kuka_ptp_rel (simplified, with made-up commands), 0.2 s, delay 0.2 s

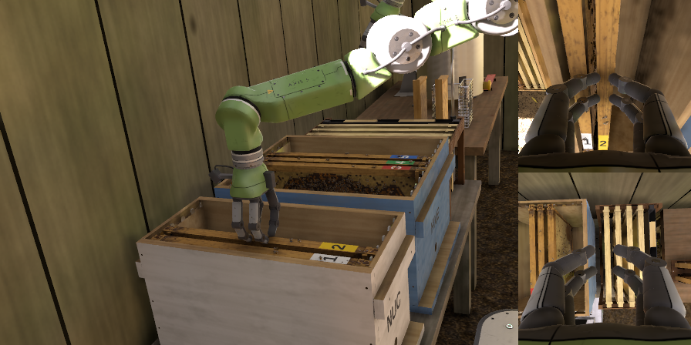R joints 13 -30 86 68 46 -117 119, 550 -272 1045, 50 -1 -87, -1 -100 0, 25, tips 18 -21 147, 18 21 147, -18 21 147, -18 -21 147. L joints 30 35 28 19 30 -98 90, 569 478 809, 0 0 -100, 0 -100 0, 11, tips 19 13 144, 18 -14 145, -18 -14 145, -18 15 146. Torso joints 742. Base. Camera 73 1298 1276, 47 -82 -33, -88 -46 -13

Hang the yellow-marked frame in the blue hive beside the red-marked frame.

R: PTP_REL {A1 -0.11, A2 0.13, A3 -0.07, A4 -0.11, A5 -0.11, A6 0.05, A7 0.04}
R: GRIP(25.1)
L: PTP_REL {A1 -0.03, A2 -0.22, A3 1.23, A4 -0.18, A5 0.55, A6 -1.19, A7 0.57}
L: GRIP(0.0)
